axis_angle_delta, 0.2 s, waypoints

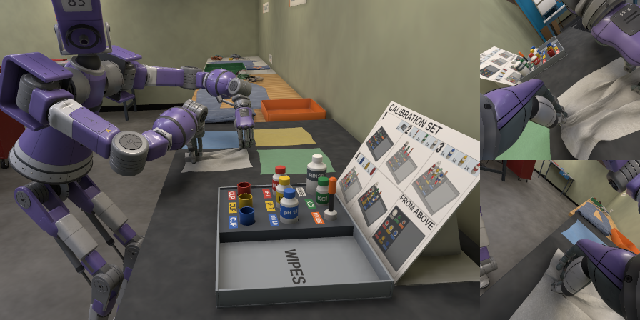R 359 156 16, 0 0 -100, -45 89 0, 20, tips 15 29 125, 21 71 125, 4 57 126, -13 57 122. L 525 237 50, 0 0 -100, -46 89 -1, 0, tips 16 -43 124, 22 -51 126, 3 -45 124, -12 -47 122. Base. Camera 914 -978 480, -29 89 -36, 95 30 -3

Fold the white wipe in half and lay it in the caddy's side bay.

right position: -0.1 0.1 -0.2; rotation: -0.68 0.32 0.66 0.1; gripper: 1.4; thumb: 0.0 0.2 -0.1; index: 0.0 0.0 0.0; middle: 0.0 -0.9 0.0; ring: 0.0 -0.9 0.0
left position: 0.0 0.0 -0.1; rotation: -0.95 0.30 -0.13 0.2; thumb: 0.6 -4.1 -2.6; index: -0.4 2.8 -1.5; middle: 0.2 1.0 -0.6; ring: 0.0 0.0 0.0
base: 0.0 0.0 0.0
